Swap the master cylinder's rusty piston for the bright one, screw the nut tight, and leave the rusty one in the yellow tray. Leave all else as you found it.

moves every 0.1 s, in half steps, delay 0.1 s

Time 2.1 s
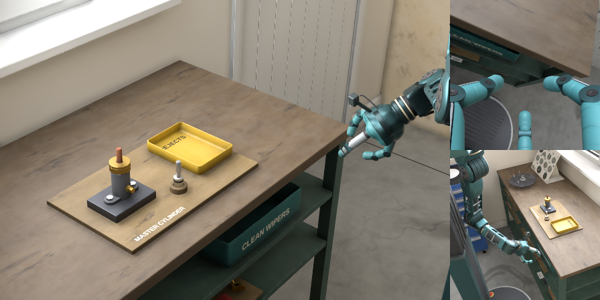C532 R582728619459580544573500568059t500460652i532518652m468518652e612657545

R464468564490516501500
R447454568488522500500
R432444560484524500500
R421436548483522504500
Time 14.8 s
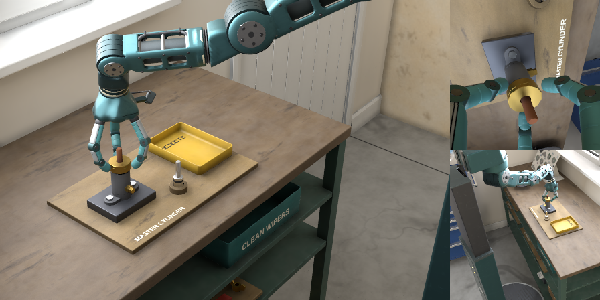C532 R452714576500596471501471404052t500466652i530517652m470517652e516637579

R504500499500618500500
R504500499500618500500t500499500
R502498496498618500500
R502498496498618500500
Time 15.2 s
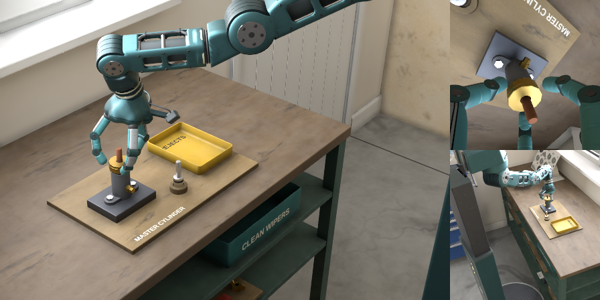C532 R452714576478596481427471438054t500464652i530518652m469518652e516638579

R502498498500618498500
R502500498500616498500
R500500498498618500500
R500502498498618500500
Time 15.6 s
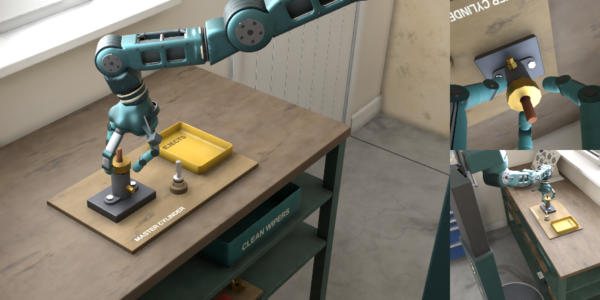C532 R452714575472596505406471518054t500464652i530518652m469518653e516637579

R498500498500618500500
R496498498500618500500
R496500498498618500500
R496500499498618500500
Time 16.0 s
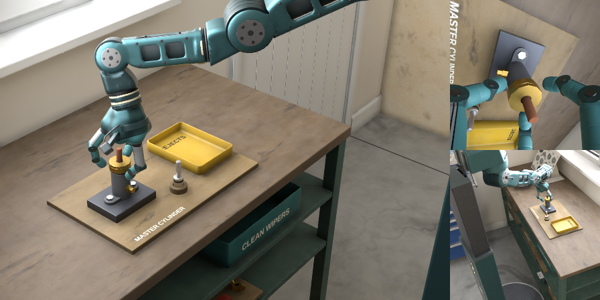C532 R452714575484596524445471579054t500464652i530518652m469518653e516637579

R496500501500618500500
R496500501500618500500
R496500501500616500500
R496500503500618500500
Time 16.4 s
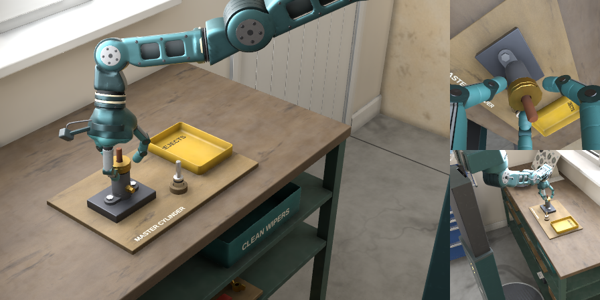C532 R452714575508596527527471592054t500464652i530518652m469518653e516637579

R498500504500618502500
R498502502500614502500
R498502502500594500500
R498498502500570500500
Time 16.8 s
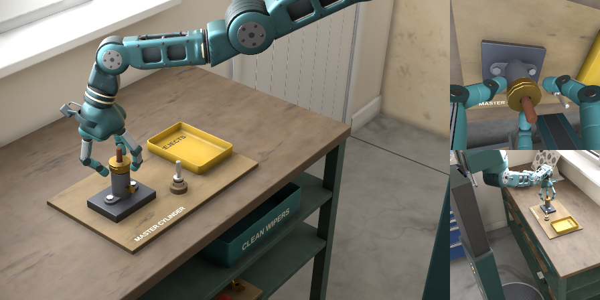C532 R452714576527596510589471534054t500464652i530518652m469518653e516637579

R500500500500540502500
hold
hold
hold
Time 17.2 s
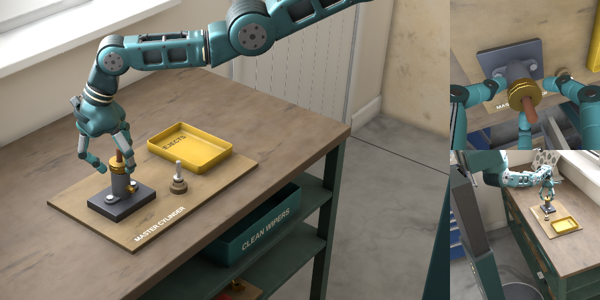C532 R452714576527596505594472518054t500464652i530518652m469518653e517639579

Rt500502500i498499500m502499500
Rt500505500i496498500m504497500
R500500500500498498500
Rt500505500i496498500m504497500
R500498500500498500500t500502499i497498499m503498499
Rt500510497i488493495m513493495
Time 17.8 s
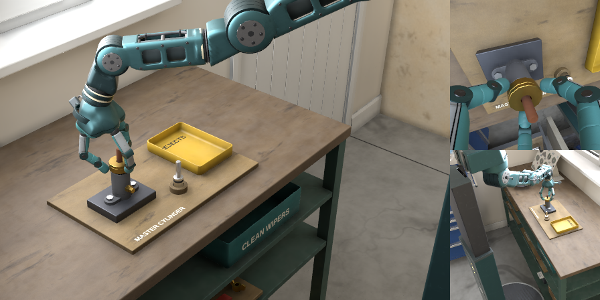C532 R452714576528596506594471519045t500469652i527515652m473515653e516637579

R500498500500498500500t500518493i478488489m522487489
R500498500500490500500t500520492i477486488m523486488
R500498498500452500500t500518492i479487489m521488489
R502498496500412500500t500517493i480488490m520488490
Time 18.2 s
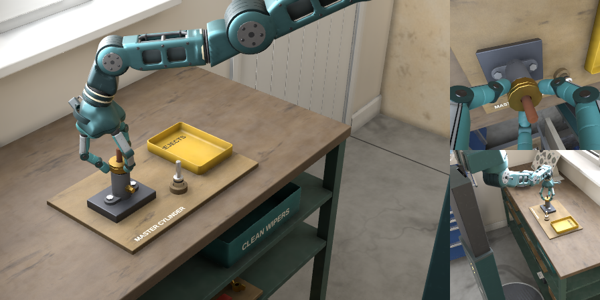C532 R452714576527596508592471526040t500470652i524514651m476514652e516638579

R502498496500390500500t500516494i481489491m519489491
R504498497500384500500m518489491
R504498499500382500500
R504498499500382500500i482489491
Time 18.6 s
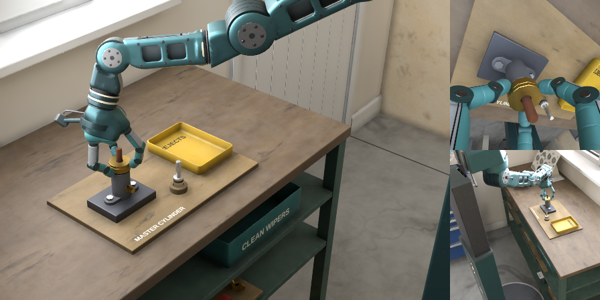C532 R452714576516596524553472580040t500471652i524514651m476514651e517638579

R504498499500382500500
R504498501500382500500
R504498501502380500500
R504498502502382500500
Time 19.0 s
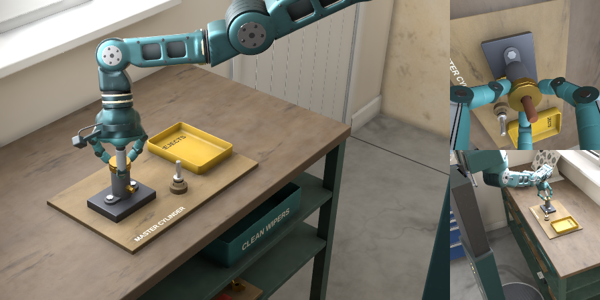C532 R452714576491596527472472592040t500471652i524514651m476514651e516638579

R504498502502382500500
R504498502502382500500
R501498504502382500500
R501498504502382500500
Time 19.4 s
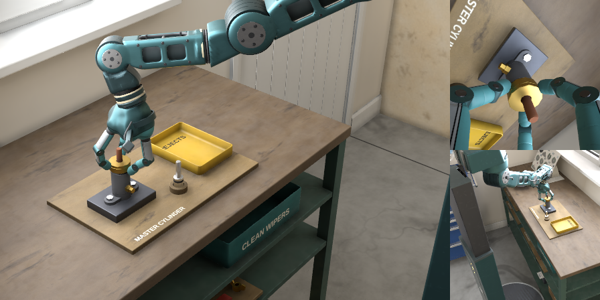C532 R452714576472596507408471526040t500471652i524514651m476514651e516638579

R499498504502382500500
R499498504502380500500t500515494i482488491m518489491
R498498504502380502500i482488491m517489491
R498498502502380502500i482488491m518489491
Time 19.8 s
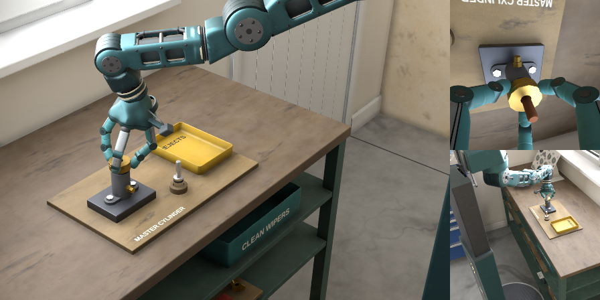C532 R452714576476596485416471455040t500471652i524514651m476514652e515636579

R498498502502382502500t500516494i482488491m518489491
R496498501502382502500i482488491m518488491
R496498499502380502500i482488491m518488491
R496498499502380502500i482488491m518488491
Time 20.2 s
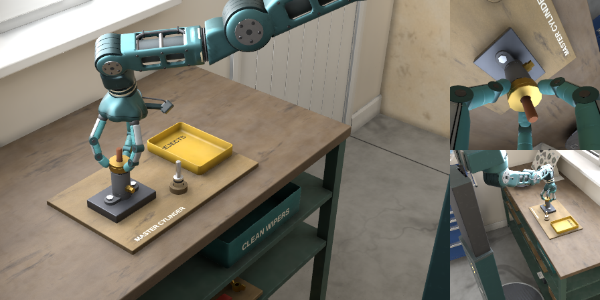C532 R452714576499596471492471405040t500470652i524514651m476514652e516636579

R496498499500382502500i483488491m518488491
R496498498500382502500i483488491m518488491
R496498498500382502500i483488491m518488491
R499498496500384502500i483488491m518488491
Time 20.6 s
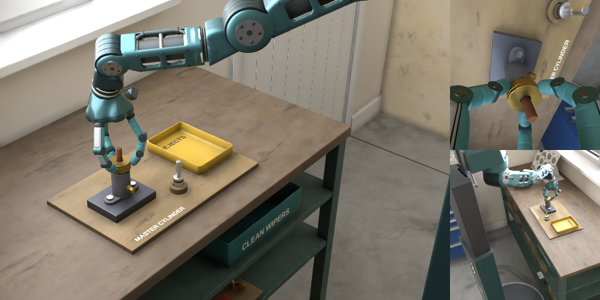C532 R452714576520596478561471427040t500470652i524514651m476514652e516637579

R498498498498402502500i483487491m517488491
R498498498498428502500i483487491m517488491
R498498500500460502500i483487491m517488491
R498498500500486502500i483487491m517488491
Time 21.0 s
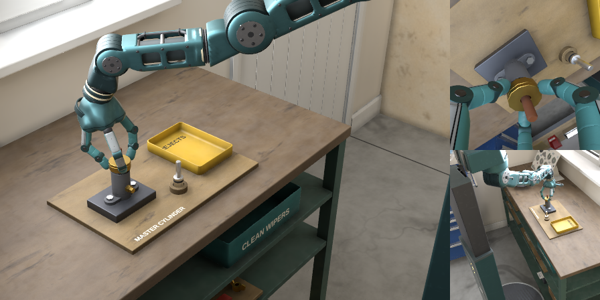C532 R452714576529596496595471485040t500470652i524514651m476514651e516638579

Ri483487491m517488491
Ri483487491m517488491
Rt500512496i487490494m513491494
Rt500504498i495496498m505497498
R500498500500502500500t500499500i501500500m499500500
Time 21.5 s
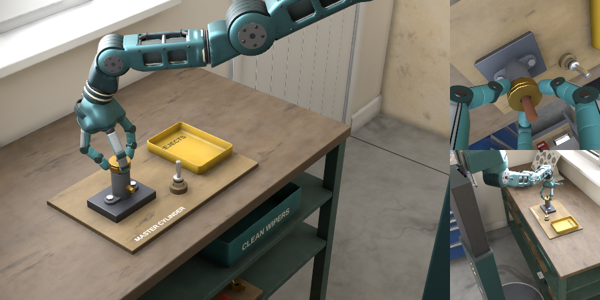C532 R452714576528596498596472491041t500470652i524514652m476514652e517638579

Rt500499500
R500498500500510500500t500498500i501501500m499501500
R500500502500546500500t500498500i501501500m499501500
R501500504498584500500t500497500i502501500m498501500
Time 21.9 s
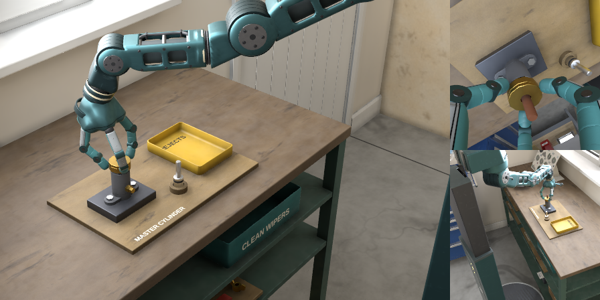C532 R452713576528596495595472484045t500468652i526515652m474515652e517639579

R503500504498606500500t500499500
R503500504500614498500t500499500i503502500m497502500
R504500502500616498500m497502500
R504500501500618500500t500499500i502501500
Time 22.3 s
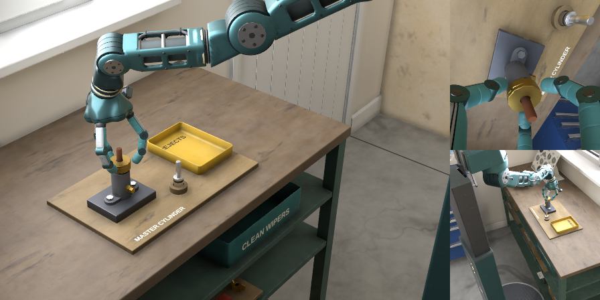C532 R452713576514596474546471416051t500465652i529517652m471517652e516638579

R504500499500618500500m498501500
R504500499500618500500t500499501i501501501
R504498499500618498500
R504500499500618498500
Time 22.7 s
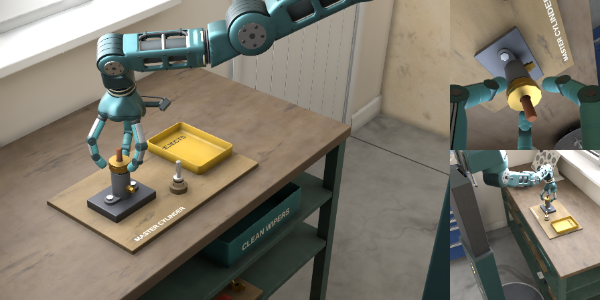C532 R452713576489596473463471412054t500464653i531518653m469518652e516638579

R504498499500618500500
R504500499500616500500
R502500496498616500500
R501498496498618500500
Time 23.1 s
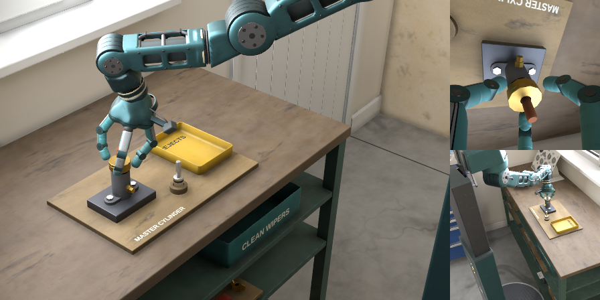C532 R452713576473596489412471462055t500464653i531518653m469518652e517638579

R500500498500618500500
R498500498500618498500
R498500498498618500500
R496498499498618500500
